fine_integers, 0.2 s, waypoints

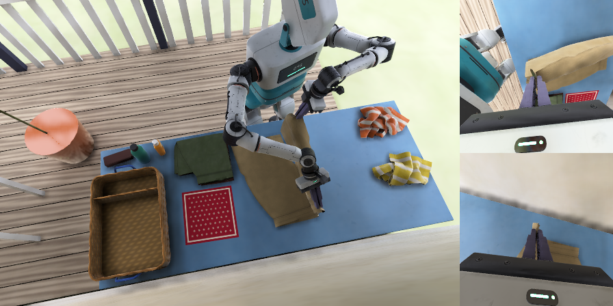R 690 -232 165, 66 -2 -75, -14 -98 -10, 5. L 326 -102 289, -8 -19 -98, 93 -36 0, 6. Base. Camera 685 -644 1296, -33 17 -93, 51 86 -3
69026,-23166,16470,-28914,2651,-10841,509,32580,-10205,28852,24916,17026,-2570,643,0,0,0

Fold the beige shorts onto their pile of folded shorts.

69376,-22235,16531,-28919,2496,-10942,0,32652,-9768,28917,24913,17174,-2579,665,0,1,-165
